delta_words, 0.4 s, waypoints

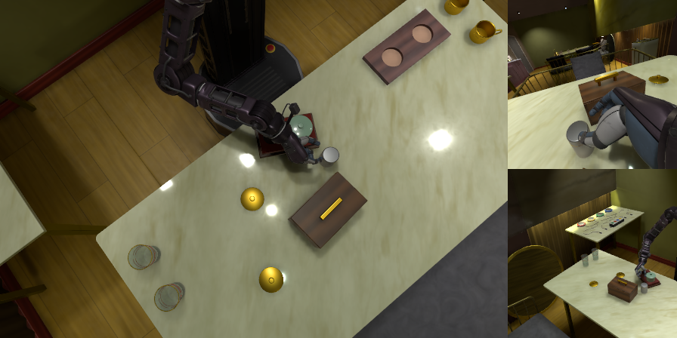R 171 930 227, 79 60 12, 15 0 -99, 19, tips 13 17 105, 13 62 106, 6 36 62, -8 34 55, -18 33 50. Base. Camera 1043, -1 98 19, 100 1 0

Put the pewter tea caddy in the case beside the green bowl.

R right 7 down 7 near 4 ccw 1 close 1t500500500i500500500m500500500r500500500l501500499
